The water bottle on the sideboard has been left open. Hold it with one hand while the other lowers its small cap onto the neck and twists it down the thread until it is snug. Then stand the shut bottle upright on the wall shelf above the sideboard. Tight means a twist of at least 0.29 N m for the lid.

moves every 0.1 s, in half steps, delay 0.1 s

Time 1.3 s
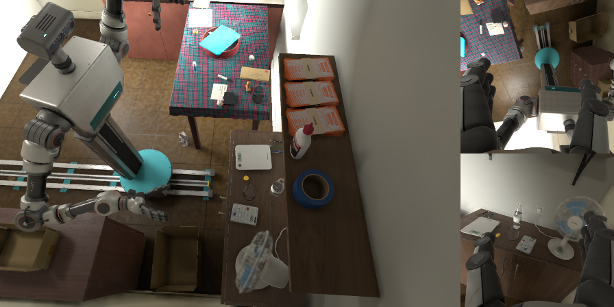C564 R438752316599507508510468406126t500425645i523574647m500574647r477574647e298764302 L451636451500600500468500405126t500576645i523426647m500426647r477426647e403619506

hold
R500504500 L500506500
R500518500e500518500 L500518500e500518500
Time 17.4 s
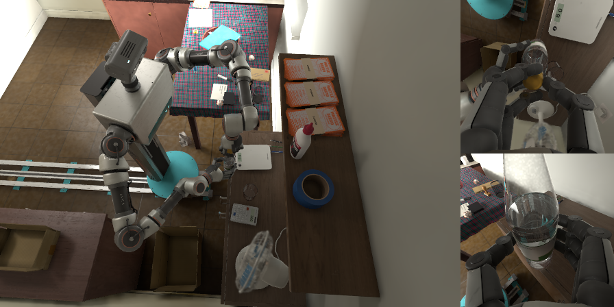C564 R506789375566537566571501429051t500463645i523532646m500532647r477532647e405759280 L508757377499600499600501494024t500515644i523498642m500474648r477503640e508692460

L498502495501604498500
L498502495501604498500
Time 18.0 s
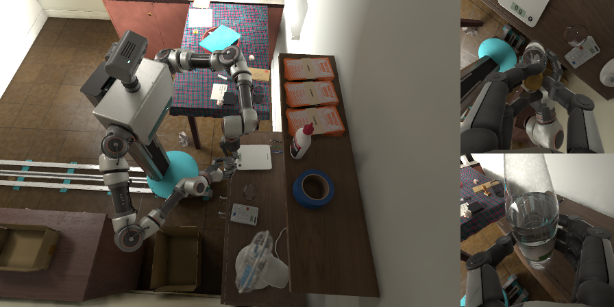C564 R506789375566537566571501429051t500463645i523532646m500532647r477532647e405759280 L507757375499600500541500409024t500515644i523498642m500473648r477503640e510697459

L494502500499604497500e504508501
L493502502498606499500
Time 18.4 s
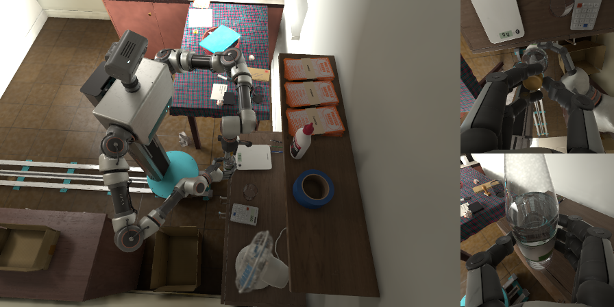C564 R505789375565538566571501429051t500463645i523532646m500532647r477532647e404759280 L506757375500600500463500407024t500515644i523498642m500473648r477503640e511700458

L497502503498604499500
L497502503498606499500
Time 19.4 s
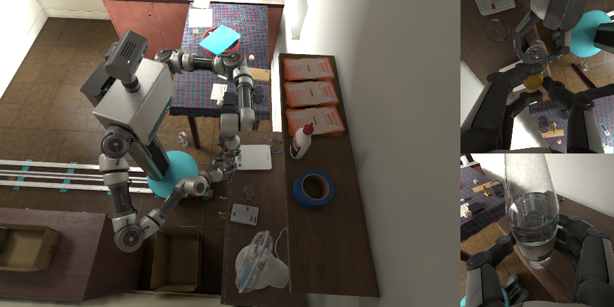C564 R505789375566538565570501429051t500463645i523532646m500532647r477531646e404759280 L506758378501600499414501551024t500515644i523499642m500473648r477503640e513706460

L499502502499526502500
hold
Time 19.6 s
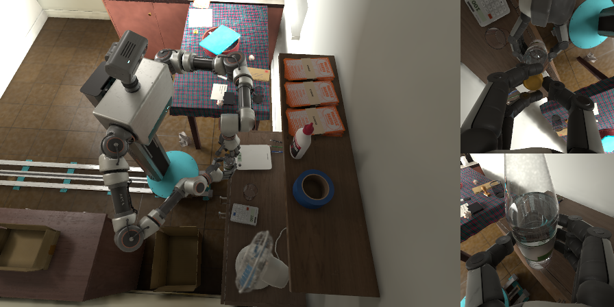C564 R505789375566538565570501429051t500462645i523532646m500532646r477531646e404759280 L506758378501600499423501563024t500515644i523499642m500474648r477503640e513706461

hold
hold
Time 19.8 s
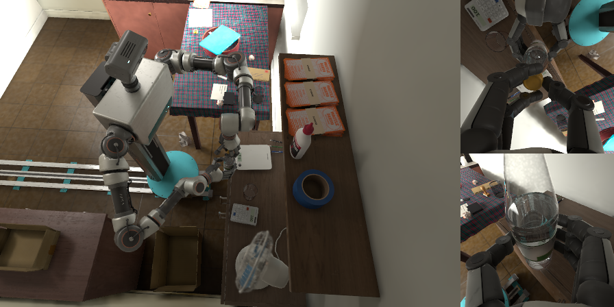C564 R506789375566538565570501428051t500462645i523532646m500531646r477531646e404760280 L506758378501600499425501566024t500515644i523499643m500474648r477503640e513707461

L498500499502504501500t500486495m500520494
Lt500501500i500499500m500501500
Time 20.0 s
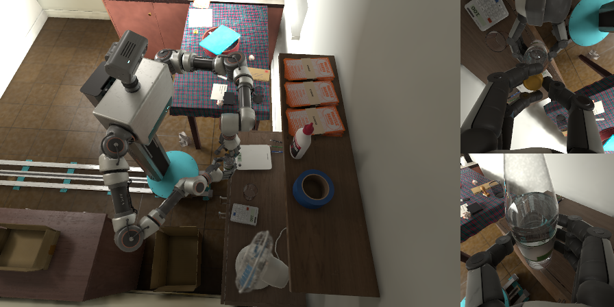C564 R506789375566538565569501428051t500462645i523532646m500531646r477531646e404760280 L506758378500600499425501566024t500515644i523499643m500474648r477503640e513707461

L499500502m500499500r500499500
Lt500501499i500498500m500499500r500498500
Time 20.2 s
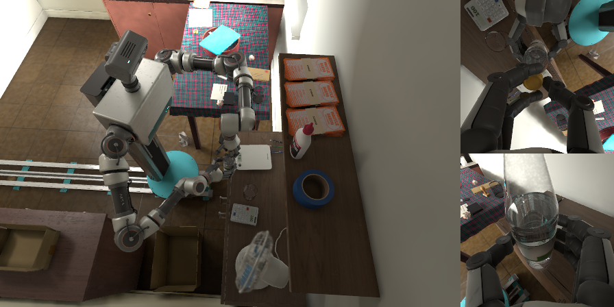C564 R505789375566537565570501428051t500462645i523532646m500531646r477531646e404760280 L506757378501600499425501566026t500516645i523499643m500473648r477503640e513706461

Lt500501499i500497500m500498500r500497500
L500494500t500502500i500496501m500498500r500496501
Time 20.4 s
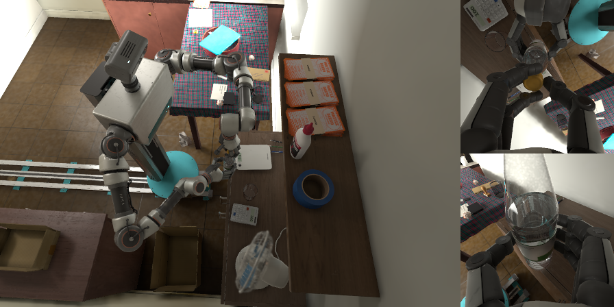C564 R505789375566537565570501429051t500462645i523532646m500531646r477531646e404759280 L506757378500600499426501567029t500518644i523498643m500471648r477503640e513706461

L499466502t500509500i500484502m500493499r500479505
R500496496 L501440509495500496500t500517500i500478503m500489499r500467506
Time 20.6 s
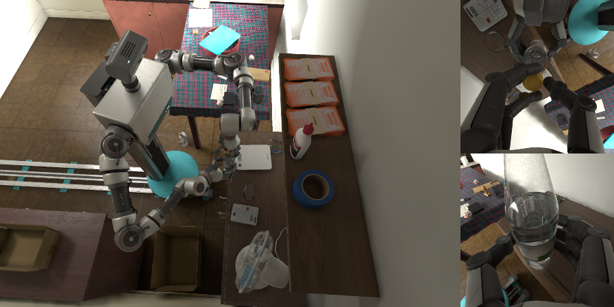C564 R506789375566537566570501429051t500462645i523532646m500531646r477531646e404759280 L506756378500600500426500567031t500519644i523495643m500470648r477501640e513705461

R503484475498504499500 L509444538482500487500t500520500i500477503m500487499r500468505
R509470454498512499500 L517464567468500477500t500513500i500480502m500492499
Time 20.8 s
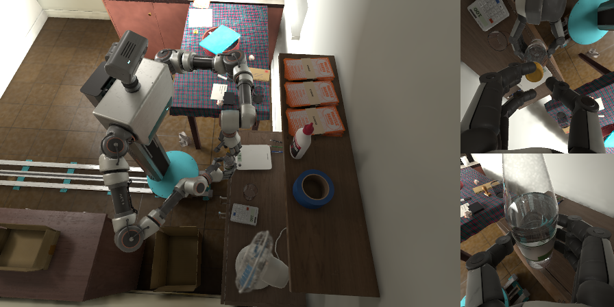C564 R506788374566537566570501429051t500462645i523531646m500531646r477531646e404757279 L506749379503600496426505567046t500527644i523481645m500464647r477481645e514702467

R515454439500516500500 L522482581463500473500m500498499r500489501
R518440430500518500500 L520494581463500473500m500502500
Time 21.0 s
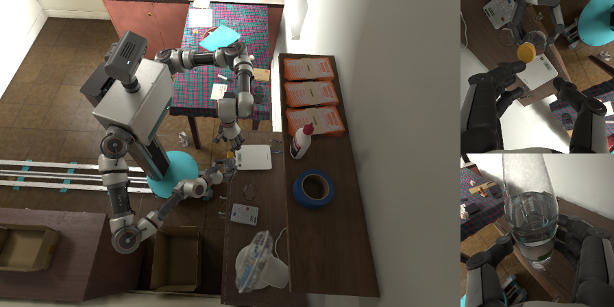C564 R507786369568538563567500426051t500462645i523531646m500531646r477531646e402756278 L508746385510599486427517566059t500535644i523472646m500459647r477470646e515701475

R519424424500520500500 L517498568467500474500m500504500
R516410425500520500500 L514500559474500479500m500505500e493510607
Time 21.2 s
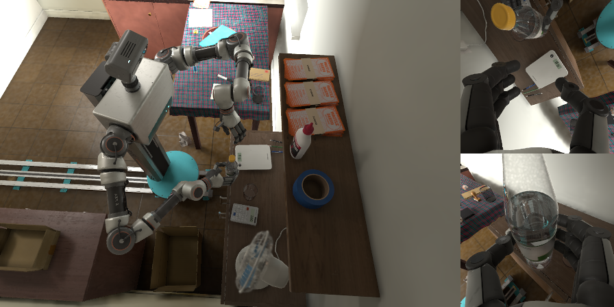C564 R509779361572538558562500422051t500462645i523531646m500531646r477531646e399751276 L511746394521594472430534562060t500537644i523467647m500459646r477466646e517702490

R514402430500520500500 L512500547479500483500i500499500m500505500
R514398435500520500500e480442490 L509498538483500487500
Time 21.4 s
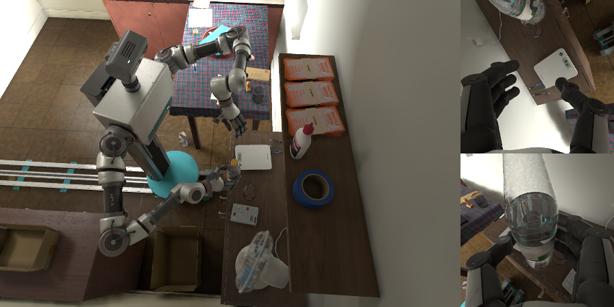C564 R511767351577538551555501416051t500462645i523531646m500531646r477531646e394741274 L513745401530587460434549557057t500537644i523466647m500462647r477465646e515704507

R515396439501518498500e481444493 L505500521491500495500m500502500
R515394439501518498500e485446494 L502500505
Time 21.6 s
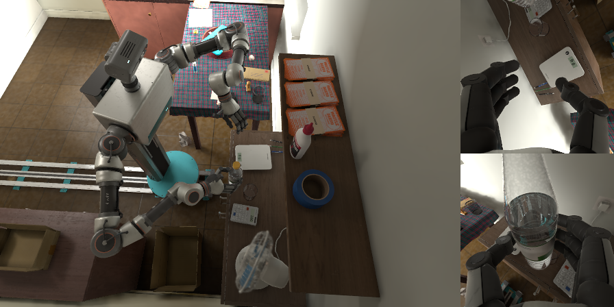C564 R512759345580538546550501413051t500462645i523531646m500531646r477531646e393738273 L514745404533583456436554554055t500537644i523465647m500464647r477465646e515705510

R514396437500518500500 L501500498500500500500
R514396437500518500500
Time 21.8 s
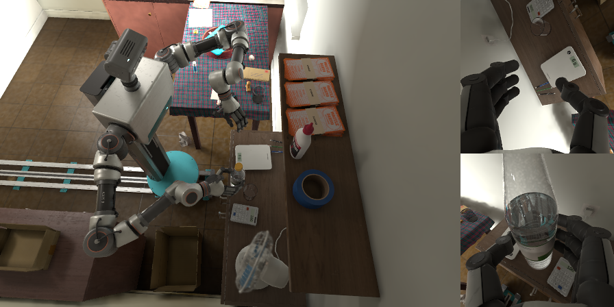C564 R515744337584537539542501409051t500462645i523531646m500531646r477531646e391730272 L514746405533583455436555554055t500537644i523465647m500465647r477465646e515705512

R514392441498518499500
R514394441498518499500
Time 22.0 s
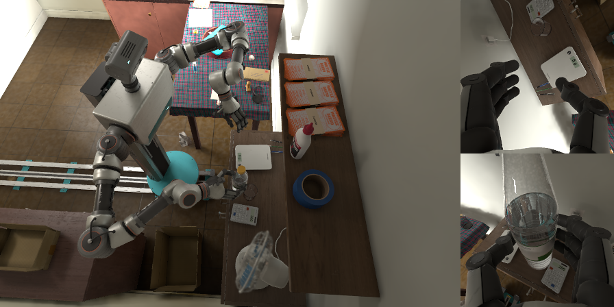C564 R516733329586538534536501407051t500462645i523531646m500531646r477531646e390725272 L514745405534583455436555554055t500537644i523465647m500465647r477465646e515705512

R514394441500518500500
R515394439500518500500e509458504
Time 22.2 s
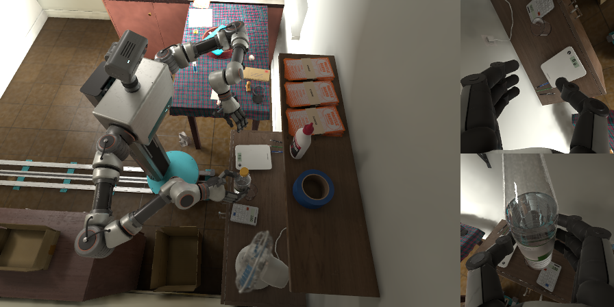C564 R518721323588538528530500405051t500462645i523531646m500531646r477531646e391722273 L514745405534583455436555554055t500537644i523465647m500465647r477465646e515705512

R515396437501518498500
R515394439501518498500
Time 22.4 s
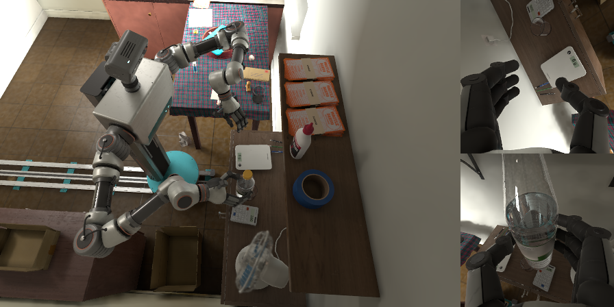C564 R519712318589538523525501403051t500462645i523531646m500531646r477531646e392719273 L514745405534583455436555554055t500537644i523465647m500465647r477465646e515705512

R514394441498518499500
R514394441498518499500
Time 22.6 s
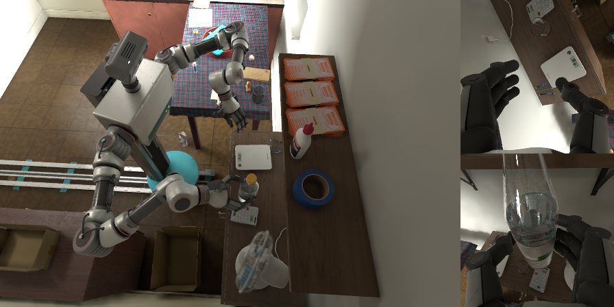C564 R521698309591538516517501401051t500462645i523531646m500531646r477531646e396713274 L514745405534583455436555554055t500537644i523465647m500465647r477465646e515705512

R515394439500518500500
R515394439500520500500e532448517
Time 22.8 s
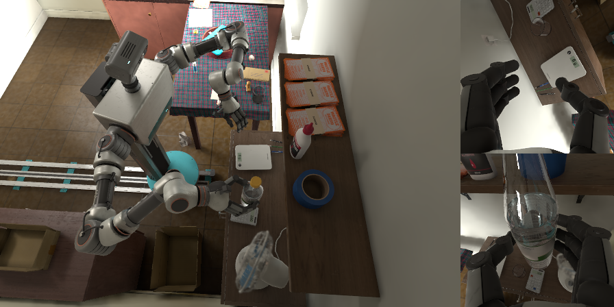C564 R523689304592538511512500401051t500462645i523531646m500531646r477531646e398711275 L514745405534583455436555554055t500537644i523465647m500465647r477465646e515705512

R515396439499520497500
R517396440499518497500
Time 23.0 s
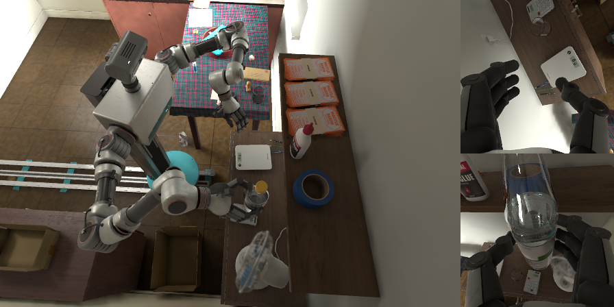C564 R524678296592538505505501400051t500462645i523531646m500531646r477531646e402705277 L514745405534583455436555554055t500537644i523465647m500465647r477465646e515705512

R531404437500518500500
R550414436500520500500
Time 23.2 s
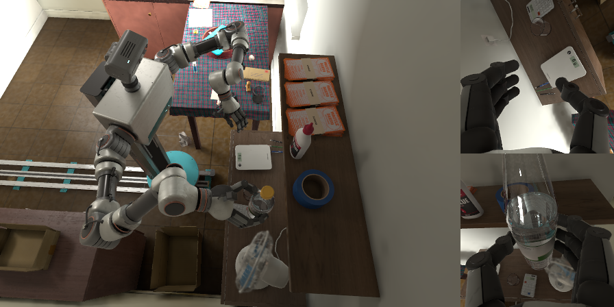C564 R526666290593538499499501400051t500462645i523531646m500531646r477531646e407699279 L514745405534583455436555554055t500537644i523465647m500465647r477465646e515705512

R575440439499518497500e579448552
R592466445499516497500e582458559
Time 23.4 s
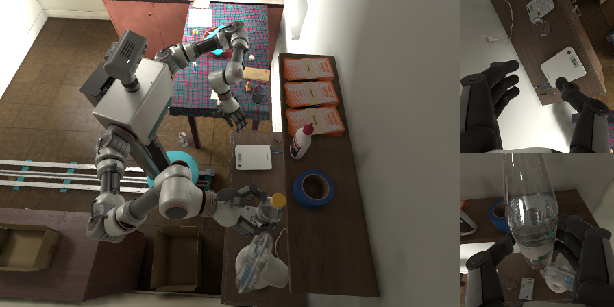C564 R531657282592538493492501400051t500462645i523531646m500531646r477531646e415693284 L514745405534583455436555554055t500537644i523465647m500465647r477465646e515705512

R594488455498512499500e586470565
R586502465498510499500e582478566
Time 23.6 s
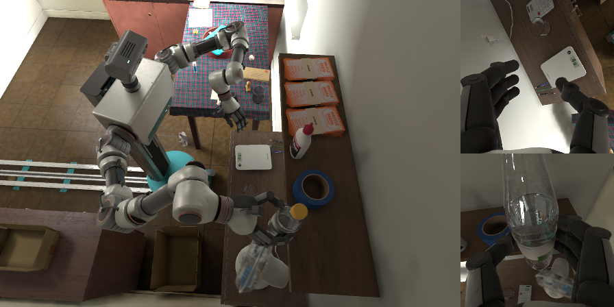C564 R541653276592538489487502401051t500462645i523531646m500531646r477531646e424688291 L514745405534583455436555554055t500537644i523465647m500465647r477465646e515705512

R570506473499508497500e570484563
R553504480497506497500e559484559
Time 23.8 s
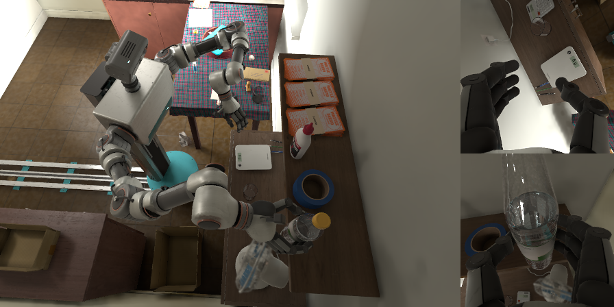C564 R551653272591538486484501401051t500462645i523531646m500531646r477531646e433685299 L515745405534583455436555554055t500537644i523465647m500465647r477465646e515705512

R530502488
hold
